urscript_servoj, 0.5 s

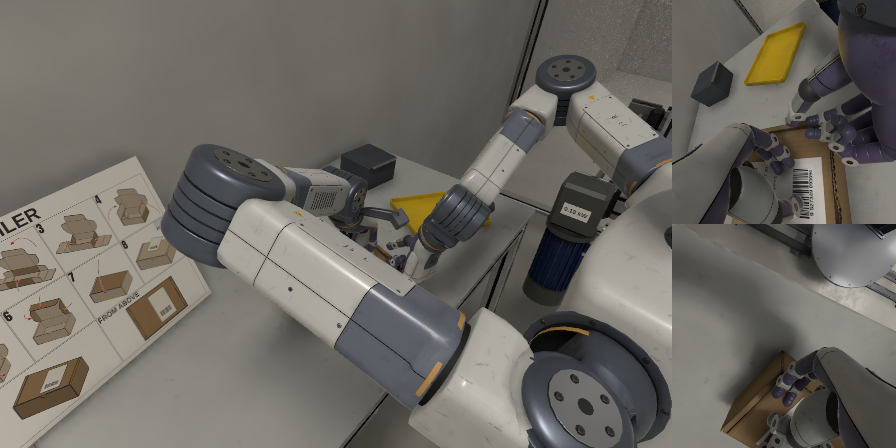R joints 106 26 -119 128 -120 72 113, 475 -93 98, 90 -6 -43, -43 4 -90, 14, tips 15 32 125, 24 61 125, 6 61 125, -10 40 66, -22 39 59. L joints 106 19 -121 97 101 -32 6, 513 -32 82, -4 8 -100, -39 92 9, 30, tips 15 -25 125, 25 -70 126, 7 -71 125, -10 -40 66, -22 -39 60. Torso joints 687. Base. Camera 32 507 675, 59 -57 -57, -66 -75 7
servoj([1.8479, 0.4598, -2.0758, 2.2328, -2.0954, 1.2579, 1.9798]) # right
rq_move(219) # right
set_thumb([0.015, 0.032, 0.125]) # right
set_index([0.024, 0.061, 0.125]) # right
set_middle([0.006, 0.061, 0.125]) # right
set_ring([-0.010, 0.040, 0.066]) # right
set_little([-0.022, 0.039, 0.059]) # right
servoj([1.8550, 0.3355, -2.1036, 1.7001, 1.7554, -0.5635, 0.1056]) # left
rq_move(174) # left
set_thumb([0.015, -0.025, 0.125]) # left
set_index([0.025, -0.070, 0.126]) # left
set_middle([0.007, -0.071, 0.125]) # left
set_ring([-0.010, -0.040, 0.066]) # left
set_little([-0.022, -0.039, 0.060]) # left
set_torso([0.687])
set_base([0.000, 0.000, 0.0000])

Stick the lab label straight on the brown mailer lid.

servoj([1.8297, 0.4513, -2.0929, 2.2142, -2.1143, 1.2512, 1.9805]) # right
rq_move(180) # right
set_index([0.024, 0.062, 0.125]) # right
set_middle([0.006, 0.090, 0.129]) # right
set_little([-0.021, 0.039, 0.059]) # right
servoj([1.7778, 0.2971, -2.0679, 1.5284, 1.8536, -0.6270, -0.0606]) # left
rq_move(145) # left
set_index([0.024, -0.082, 0.127]) # left
set_middle([0.006, -0.079, 0.128]) # left
set_ring([-0.010, -0.040, 0.067]) # left
set_little([-0.021, -0.039, 0.060]) # left
set_torso([0.685])
